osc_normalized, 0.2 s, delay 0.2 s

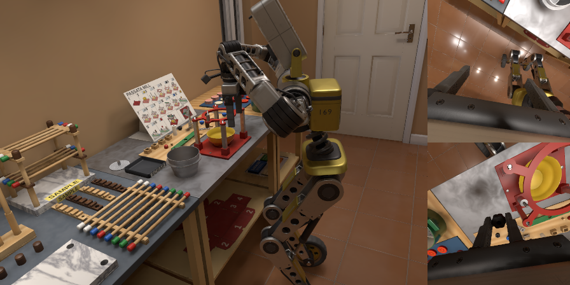R 338 -286 238, 1 -1 -100, 50 87 0, 27. L 239 299 326, 0 0 -100, -8 -100 0, 110. Base. Camera 81 1287 709, 21 -88 -43, -98 -19 -10

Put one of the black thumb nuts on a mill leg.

[-0.106, 0.161, 0.021, 0.000, 0.004, 0.454, 0.99, 0.000, 0.000, 0.000, 0.000, 0.000, 0.000, -1.00, 0.000, 0.000, 0.000]
